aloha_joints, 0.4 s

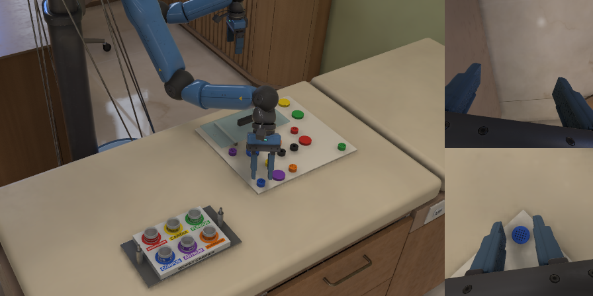R joints 52 25 86 -24 -92 -130, 349 -713 832, -15 -47 -87, -95 31 0, 37. L joints -18 22 93 0 -115 18, 529 67 816, 0 0 -100, 0 100 0, 94. Torso joints 598. Base. Camera -171 -1821 1925, 26 73 -63, 95 -30 4
[-0.319, 0.382, 1.622, 0.000, -2.004, 0.319, 1.00, 0.913, 0.429, 1.502, -0.424, -1.613, -2.261, 0.39, 0.598, 0.000, 0.000, 0.000]

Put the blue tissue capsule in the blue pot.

[-0.318, 0.381, 1.623, 0.000, -2.004, 0.318, 1.00, 0.913, 0.419, 1.469, -0.423, -1.572, -2.243, 0.39, 0.598, 0.000, 0.000, 0.000]
